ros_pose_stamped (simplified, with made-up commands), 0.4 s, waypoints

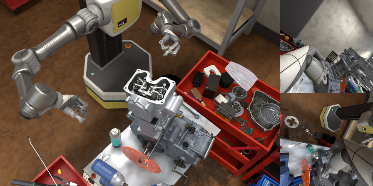R 488 -611 303, 82 20 -53, -53 61 -59, 10, tips 17 32 122, 18 70 124, 7 47 80, -11 43 71. L 513 -121 314, 26 -95 -18, -96 -24 -13, 0, tips 23 -48 87, 19 -50 134, 6 -47 81, -11 -43 72. Camera 998 -829 1361, -35 38 -86, 73 69 1
right_pose: {position: {x: 0.4879, y: -0.6111, z: 0.3027}, orientation: {x: -0.422, y: 0.768, z: -0.126, w: 0.465}}
right_gripper: {position: 0.0103}
right_thumb: {thumb_x: 0.0166, thumb_y: 0.0319, thumb_z: 0.1219}
right_index: {index_x: 0.0183, index_y: 0.0697, index_z: 0.1239}
right_middle: {middle_x: 0.0067, middle_y: 0.0471, middle_z: 0.0802}
right_ring: {ring_x: -0.0108, ring_y: 0.0434, ring_z: 0.0715}
left_pose: {position: {x: 0.5125, y: -0.1213, z: 0.3142}, orientation: {x: 0.577, y: -0.506, z: 0.534, w: 0.355}}
left_gripper: {position: 0.0000}
left_thumb: {thumb_x: 0.0226, thumb_y: -0.0480, thumb_z: 0.0865}
left_index: {index_x: 0.0190, index_y: -0.0505, index_z: 0.1341}
left_middle: {middle_x: 0.0062, middle_y: -0.0471, middle_z: 0.0808}
left_ring: {ring_x: -0.0108, ring_y: -0.0434, ring_z: 0.0718}

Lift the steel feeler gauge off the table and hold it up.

right_pose: {position: {x: 0.4878, y: -0.6109, z: 0.3015}, orientation: {x: -0.111, y: 0.867, z: 0.057, w: 0.482}}
right_gripper: {position: 0.0099}
right_thumb: {thumb_x: 0.0163, thumb_y: 0.0321, thumb_z: 0.1219}
right_index: {index_x: 0.0181, index_y: 0.0697, index_z: 0.1236}
right_middle: {middle_x: 0.0063, middle_y: 0.0469, middle_z: 0.0808}
right_ring: {ring_x: -0.0108, ring_y: 0.0431, ring_z: 0.0716}
left_pose: {position: {x: 0.4924, y: -0.1594, z: 0.3029}, orientation: {x: 0.576, y: -0.507, z: 0.533, w: 0.357}}
left_thumb: {thumb_x: 0.0222, thumb_y: -0.0482, thumb_z: 0.0865}
left_index: {index_x: 0.0187, index_y: -0.0516, index_z: 0.1349}
left_middle: {middle_x: 0.0062, middle_y: -0.0471, middle_z: 0.0807}
left_ring: {ring_x: -0.0107, ring_y: -0.0433, ring_z: 0.0724}
